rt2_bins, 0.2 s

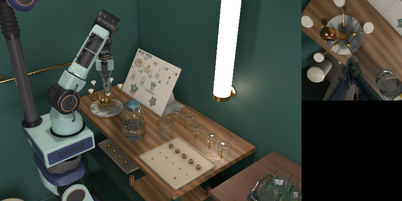R 402 317 991, -1 0 -100, 84 -54 -1, 0. Base. Camera -392 -1197 1894, 51 70 -51, 80 -59 -2

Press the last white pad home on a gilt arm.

0 130 126 115 128 128 128 253 128 128 128
